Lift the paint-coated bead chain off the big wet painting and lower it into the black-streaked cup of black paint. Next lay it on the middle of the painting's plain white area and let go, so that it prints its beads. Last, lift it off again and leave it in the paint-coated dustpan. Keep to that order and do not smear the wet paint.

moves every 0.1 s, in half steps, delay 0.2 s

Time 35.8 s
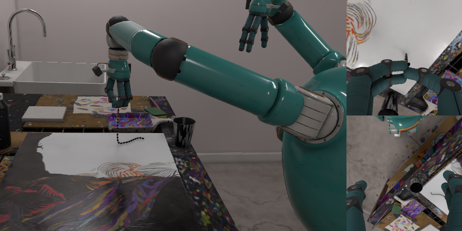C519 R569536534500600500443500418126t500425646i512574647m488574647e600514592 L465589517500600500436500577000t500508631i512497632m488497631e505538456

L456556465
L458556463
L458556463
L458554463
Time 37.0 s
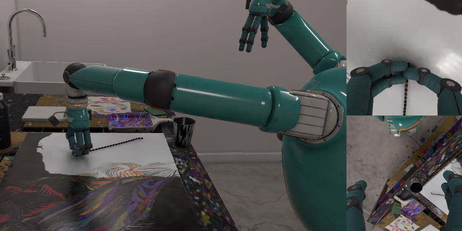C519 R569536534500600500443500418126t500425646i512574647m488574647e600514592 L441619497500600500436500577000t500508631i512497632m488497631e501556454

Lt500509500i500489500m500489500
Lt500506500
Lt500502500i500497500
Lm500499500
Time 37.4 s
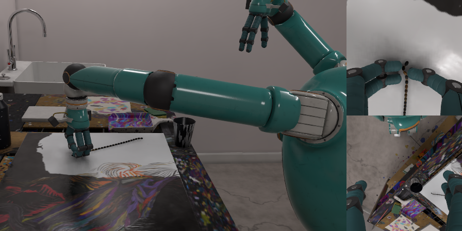C519 R569536534500600500443500418126t500425646i512574647m488574647e600514592 L441619497500600500436500577011t500515630i512487631m488487630e501556454

L500498500t500503500i500497500m500497500
L500488500t500508500i500492500m500492500
L500478500
L500476500
L500478500
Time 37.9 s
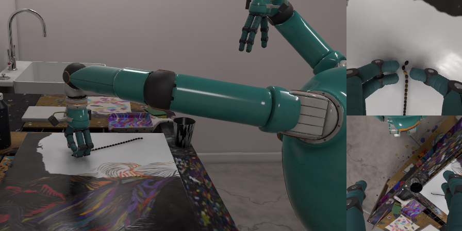C519 R569536534500600500443500418126t500425646i512574647m488574647e600514592 L441618497500600500436500577018t500518629i512483631m488483630e501555454

L500468500
L501456498
L501462498
L500478500
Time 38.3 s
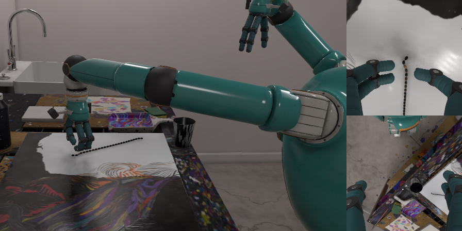C519 R569536534500600500443500418126t500425646i512574647m488574647e600514592 L441612497500600500436500577029t500524629i512478631m488477631e502553454

L499490502
hold
hold
L500508500t500494500i500504500m500504500
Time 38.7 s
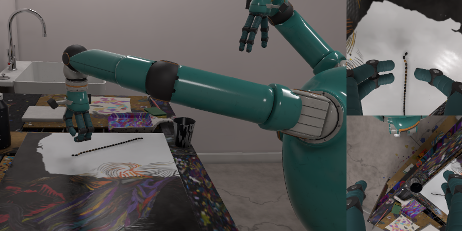C519 R569536534500600500443500418126t500425646i512574647m488574647e600514592 L441607497500600500436500577030t500524629i512478631m488477631e502550454

L500516500i500505500m500505500
L502524501500498500500i500505500m500505500
L500526503t500500499i500501500m500501500
L500526503500498500500t500499499i500501499m500501499
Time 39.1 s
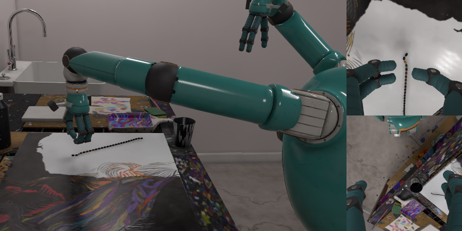C519 R569536534500600500443500418126t500425646i512574647m488574647e600514592 L441609497500600500436500576022t500519629i512481631m488481631e502551454

L500528503t500502500i500501500m500501500
L499528502t500500499i500502499m500502499
L499526502500498500500t500499501i500501501m500501501
L500522500t500498500i500501500m500501500
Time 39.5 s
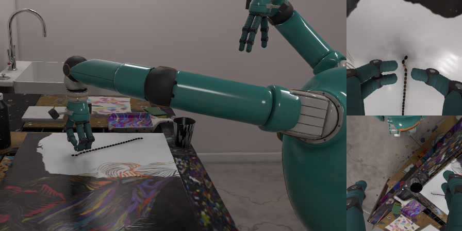C519 R569536534500600500443500418126t500425646i512574647m488574647e600514592 L441616498500600500435500576020t500519629i512483630m488482630e502554454

L500520500t500499501
L500516500
L500514500
hold
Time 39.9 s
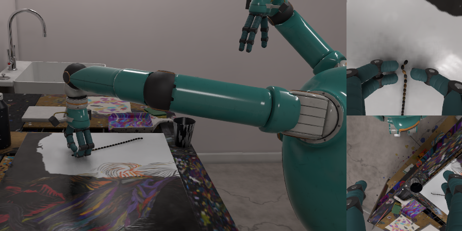C519 R569536534500600500443500418126t500425646i512574647m488574647e600514592 L441620498500600500434500575018t500518629i512484630m488483630e501556454

hold
Lm500500501
Lt500500501
hold
L500500500
L500498500
hold
Lt500496500i500504500m500504500
Lt500495500m500505500
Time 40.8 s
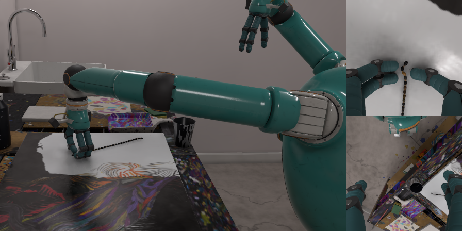C519 R569536534500600500443500418126t500425646i512574647m488574647e600514592 L441620498500600500434500575017t500518630i512484630m488483631e501557454

Li500505501m500505500
Lt500496500i500505501m500505500
Lt500497500i500505500m500505500
Lt500497500i500506500m500505500
Lt500496500i500506500m500505500
